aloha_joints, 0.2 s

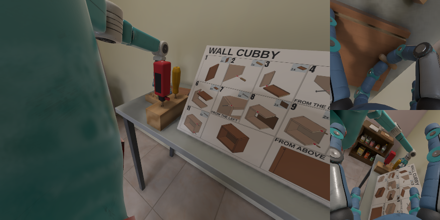R joints 43 36 -12 110 131 -77 61, 342 -94 412, -40 91 -7, 90 37 -24, 126, tips 0 -73 123, 72 0 123, 0 72 123, -72 0 123. L joints 41 68 -50 42 90 -73 -12, 438 661 22, 1 -3 -100, -99 -16 0, 3, tips 0 12 110, 83 0 119, 0 -4 110, -79 0 120. Torso joints 501. Base. Head 60 33. Camera 122 77 296, 43 73 -54, 86 -51 0
[0.711, 1.179, -0.880, 0.739, 1.574, -1.267, -0.207, 0.03, 0.000, 0.012, 0.110, 0.083, 0.000, 0.119, 0.000, -0.004, 0.110, -0.079, 0.000, 0.120, 0.746, 0.622, -0.206, 1.926, 2.287, -1.340, 1.061, 1.00, 0.000, -0.073, 0.123, 0.072, 0.000, 0.123, 0.000, 0.072, 0.123, -0.072, 0.000, 0.123, 0.501, 0.000, 0.000, 0.000, 1.040, 0.569]

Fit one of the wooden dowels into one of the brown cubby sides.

[0.713, 1.176, -0.877, 0.727, 1.576, -1.265, -0.191, 0.00, 0.000, 0.010, 0.109, 0.083, 0.000, 0.119, 0.000, 0.000, 0.107, -0.079, 0.000, 0.120, 0.746, 0.622, -0.206, 1.926, 2.287, -1.340, 1.061, 1.00, 0.000, -0.073, 0.123, 0.072, 0.000, 0.123, 0.000, 0.072, 0.123, -0.072, 0.000, 0.123, 0.501, 0.000, 0.000, 0.000, 1.037, 0.570]
